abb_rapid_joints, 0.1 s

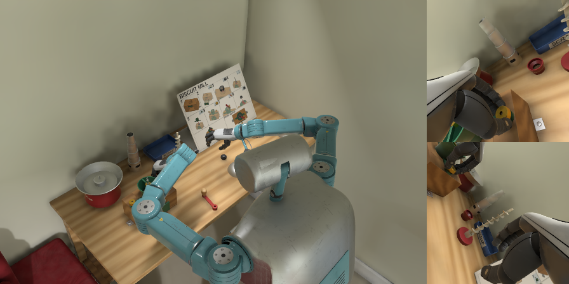R joints 97 67 -86 117 49 -38 28, 611 -242 142, 43 0 -90, 74 57 36, 39, tips 15 20 124, 21 74 126, 4 73 125. L joints 100 10 -84 83 48 -95 89, 629 32 112, 1 0 -100, -94 -34 0, 17, tips 16 -30 124, 21 -63 125, 4 -61 125. Torso joints 172. Base. Camera -279 704 1290, 52 -55 -66, -71 -70 2
T_ROB_R: MoveAbsJ [97.4,67.2,-85.8,116.8,48.5,-38.1,28.3], vmax, fine, tool0;
T_ROB_R: g_MoveTo 38.8;
T_ROB_R: Set_thumb [15.1,20.0,124.3];
T_ROB_R: Set_index [20.8,74.1,125.7];
T_ROB_R: Set_middle [4.1,73.5,125.1];
T_ROB_L: MoveAbsJ [100.4,10.4,-84.2,83.2,47.6,-94.8,89.4], vmax, fine, tool0;
T_ROB_L: g_MoveTo 17.4;
T_ROB_L: Set_thumb [15.6,-29.6,124.1];
T_ROB_L: Set_index [20.9,-63.3,125.3];
T_ROB_L: Set_middle [3.7,-60.8,125.3];
Set_torso [172.2];
Set_base [0.0,0.0,0.0];

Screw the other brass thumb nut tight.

T_ROB_R: MoveAbsJ [97.2,67.2,-85.9,116.6,48.3,-37.9,28.3], vmax, fine, tool0;
T_ROB_R: g_MoveTo 39.2;
T_ROB_R: Set_thumb [15.4,19.5,124.3];
T_ROB_R: Set_index [20.7,74.2,125.7];
T_ROB_R: Set_middle [4.1,73.4,125.1];
T_ROB_L: MoveAbsJ [100.8,13.0,-85.1,85.8,48.7,-89.8,83.9], vmax, fine, tool0;
T_ROB_L: g_MoveTo 2.4;
T_ROB_L: Set_thumb [16.5,-48.6,118.1];
T_ROB_L: Set_index [20.0,-50.5,121.4];
T_ROB_L: Set_middle [4.8,-54.1,122.4];
Set_torso [173.4];
Set_base [0.0,0.1,0.0];
